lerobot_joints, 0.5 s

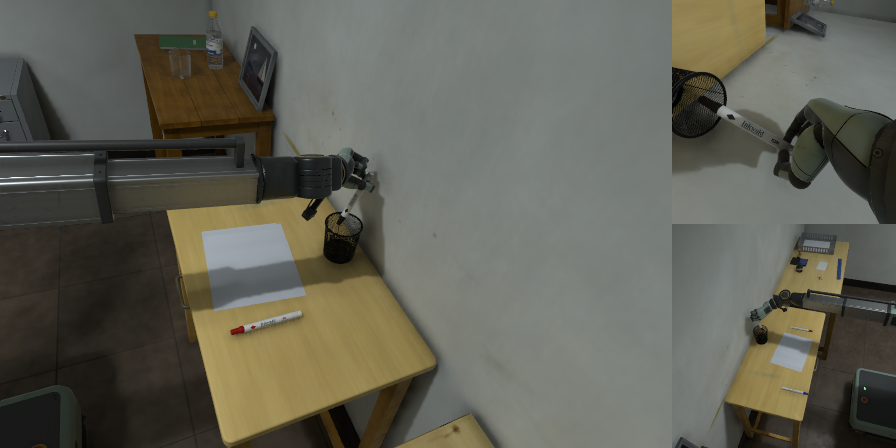R joints 3 87 194 194 62 -39 -144, 1024 44 217, 90 -11 -43, 12 99 0, 2, tips 17 34 106, 19 58 108, 6 45 63, -10 42 56. Torso joints 606. Camera 564 -604 731, 40 66 -64, 90 -41 13
{"j1.pos": 3.3, "j2.pos": 86.5, "j3.pos": 193.7, "j4.pos": 194.4, "j5.pos": 62.0, "j6.pos": -39.1, "j7.pos": -143.7, "grip.pos": 3, "thumb_x.pos": 17.5, "thumb_y.pos": 33.9, "thumb_z.pos": 105.9, "index_x.pos": 18.5, "index_y.pos": 58.0, "index_z.pos": 107.7, "middle_x.pos": 6.2, "middle_y.pos": 44.5, "middle_z.pos": 63.3, "ring_x.pos": -10.1, "ring_y.pos": 42.1, "ring_z.pos": 56.3, "t1.pos": 605.7}

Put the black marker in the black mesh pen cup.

{"j1.pos": 3.2, "j2.pos": 80.1, "j3.pos": 198.0, "j4.pos": 198.8, "j5.pos": 71.6, "j6.pos": -35.7, "j7.pos": -156.2, "grip.pos": 0, "thumb_x.pos": 18.0, "thumb_y.pos": 37.8, "thumb_z.pos": 103.8, "index_x.pos": 19.5, "index_y.pos": 51.0, "index_z.pos": 103.7, "middle_x.pos": 6.2, "middle_y.pos": 45.0, "middle_z.pos": 62.8, "ring_x.pos": -10.1, "ring_y.pos": 42.7, "ring_z.pos": 55.7, "t1.pos": 605.7}
